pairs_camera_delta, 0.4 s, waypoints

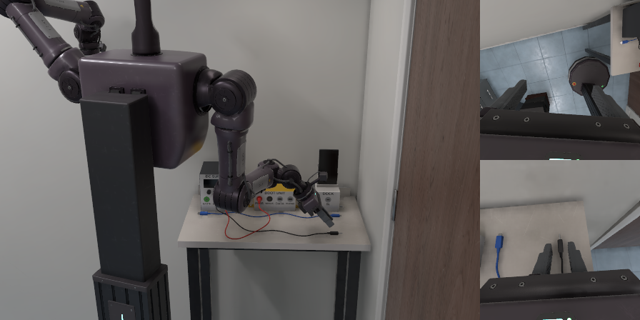R 300 204 1769, 65 72 23, -6 35 -93, 26. L -507 -232 1826, 2 94 35, 94 11 -34, 110. Base. Camera 874, -1 -94 -35

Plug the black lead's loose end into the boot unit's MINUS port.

R: position x=+10 y=+34 z=+13 rotation rx=-0.1 ry=+0.0 rz=+0.0 | L: position x=+0 y=+0 z=+0 rotation rx=+0.0 ry=+0.0 rz=+0.1 | base forward=+0 left=+0 turn_left=+0.0
